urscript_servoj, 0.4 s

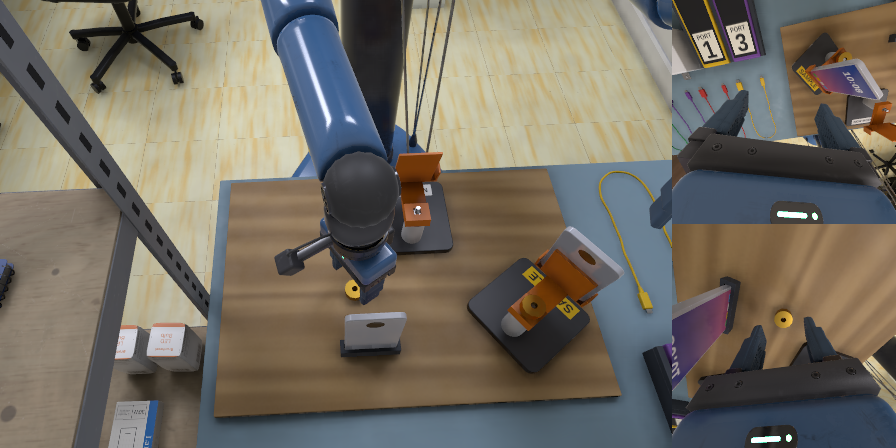R joints -13 28 59 0 -87 -110, 584 -96 901, 0 0 -100, -84 -54 0, 54. L joints 6 32 86 2 -112 154, 622 269 1086, 10 -2 -99, -35 -93 -2, 94. Torso joints 816. Base. Camera 838 -128 1509, -49 1 -87, 5 100 -1
servoj([-0.2314, 0.4890, 1.0329, 0.0028, -1.5236, -1.9146]) # right
rq_move(107) # right
servoj([0.1114, 0.5606, 1.4975, 0.0349, -1.9561, 2.6818]) # left
rq_move(0) # left
set_torso([0.816])
set_base([0.000, 0.000, 0.0000])

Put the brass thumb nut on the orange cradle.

servoj([-0.2321, 0.4984, 0.9815, 0.0023, -1.4799, -1.9121]) # right
servoj([0.1114, 0.5611, 1.4964, 0.0350, -1.9558, 2.6818]) # left
set_base([0.000, 0.000, 0.0001])
